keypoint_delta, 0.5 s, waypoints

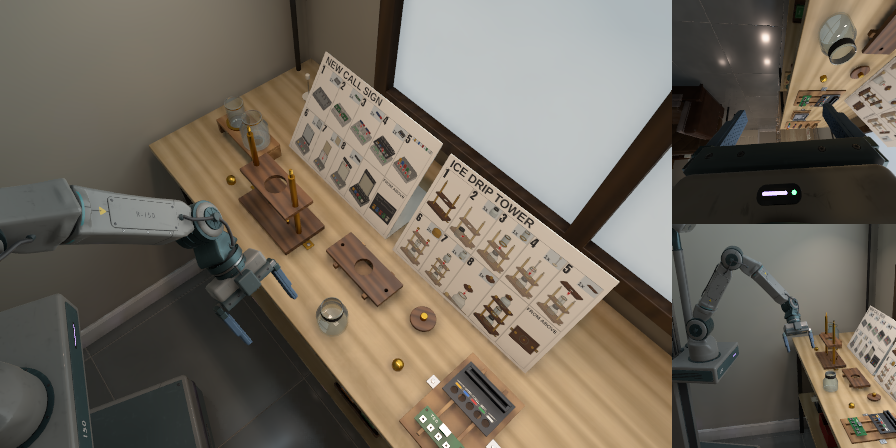R -134 868 348, 48 77 -42, 67 -1 75, 110. Base. Camera 1095, -1 84 54, 100 1 0

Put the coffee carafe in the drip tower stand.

R494581498642465547501465611 B500500500
